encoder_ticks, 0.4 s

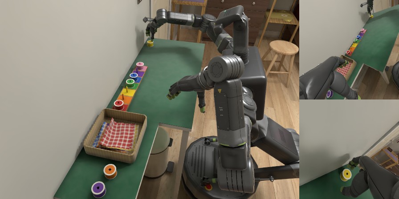R joints 119 64 -93 86 57 -87 79, 617 -491 907, 13 0 -99, 54 -84 7, 61, tips 15 9 124, 24 85 125, 7 85 125, -10 40 66, -22 39 59. L joints 127 83 -43 118 123 -110 21, 287 334 1083, 0 0 -100, -86 52 0, 96, tips 15 12 123, 21 -106 124, 4 -106 125, -13 -107 122, -28 -104 102. Torso joints 130. Base. Camera 290 914 1598, 17 -73 -67, -97 -23 -1
3406,2771,990,3024,2692,1062,2949,61,15,9,124,24,85,125,7,85,125,-10,40,66,-22,39,59,3493,2997,1562,3391,3451,793,2284,96,15,12,123,21,-106,124,4,-106,125,-13,-107,122,-28,-104,102,130,0,0,2048

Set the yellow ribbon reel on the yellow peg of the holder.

3350,2780,977,2960,2667,1134,2969,61,15,9,124,24,85,125,7,85,125,-10,40,65,-21,39,59,3494,2999,1557,3392,3450,796,2282,96,15,12,123,21,-106,124,4,-106,125,-13,-107,122,-28,-104,102,130,0,0,2048
